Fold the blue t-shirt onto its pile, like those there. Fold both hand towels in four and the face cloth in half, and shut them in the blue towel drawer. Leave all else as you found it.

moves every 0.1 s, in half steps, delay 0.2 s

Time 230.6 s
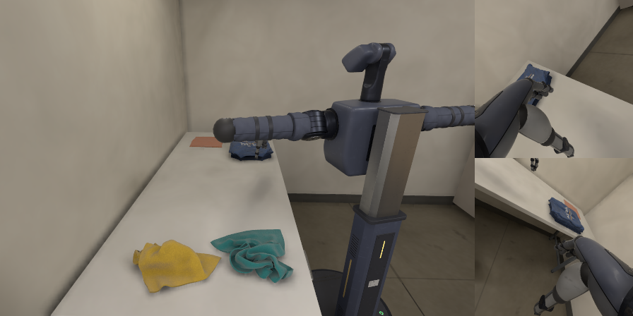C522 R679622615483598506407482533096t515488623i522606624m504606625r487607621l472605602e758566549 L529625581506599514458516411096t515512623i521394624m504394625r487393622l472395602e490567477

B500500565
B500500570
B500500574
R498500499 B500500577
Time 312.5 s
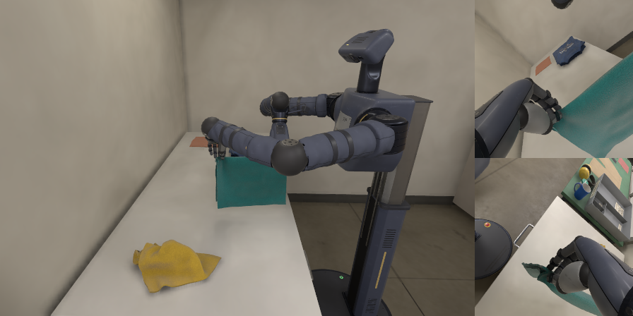C522 R545599499501596526496526404001t512538624i520554625m501554626r487548622l472549610e541566586 L485599501501597525495525403000t518456622i521442627m504446625r488452622l472450609e533563408

R500540500e500540500 L500540500e500544500
R500546500e500544500 L500544500e500546500
R500544500e500544500 L500542502e500544500
R502532500e500534500 L500532500e500534500
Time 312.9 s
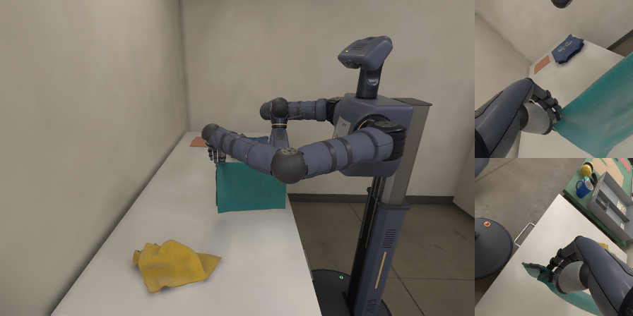C522 R545607499501596526496526404001t512538624i520554625m501554626r487548622l472549610e541574586 L485607501501597525495525403000t518456622i521442627m504446625r488452622l472450609e533571408

R502514500 L502514500
hold
hold
hold
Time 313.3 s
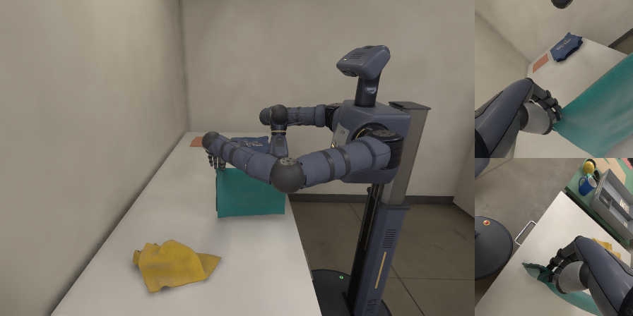C522 R545611499501596526496526404001t512538624i520554625m501554626r487548622l472549610e541578586 L485611501501597525495525403000t518456622i521442627m504446625r488452622l472450609e533575408

hold
hold
hold
hold
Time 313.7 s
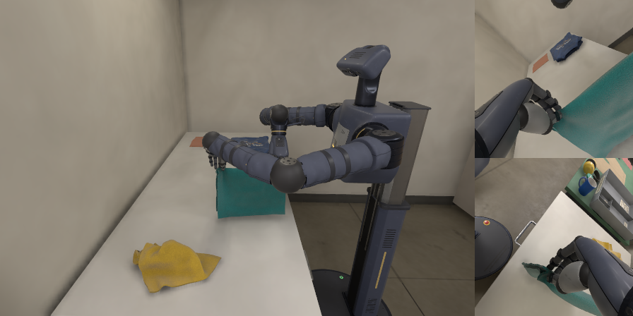C522 R545611499501596526496526404001t512538624i520554625m500554626r487548622l472549610e541578587 L485612501501597525495525403000t518456622i521442627m504446625r488452622l472450609e533575408

R503508509 L498508510504498501500
R503518517504502501500 L499516520506498499500
R502526525 L500524526506498499500
R502528529506500501500 L500526528506498501500
R501530531506500501500 L501530531506500501500
